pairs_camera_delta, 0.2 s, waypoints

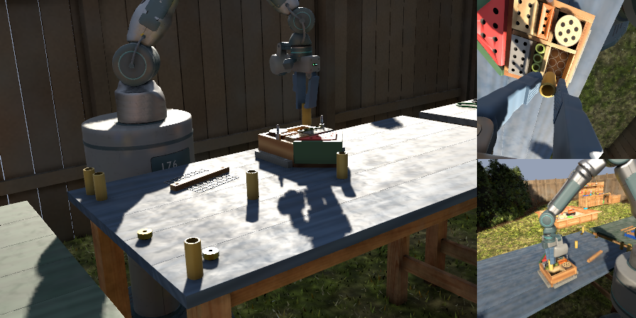R 194 -165 1591, 5 96 28, -55 -21 81, 27. Base. Camera 1191, -5 -96 -28

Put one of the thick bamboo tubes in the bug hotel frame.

position x=+0 y=+5 z=+2 rotation rx=+0.0 ry=+0.0 rz=-0.1 grip=-27 | base forward=+0 left=+0 turn_left=+0.0
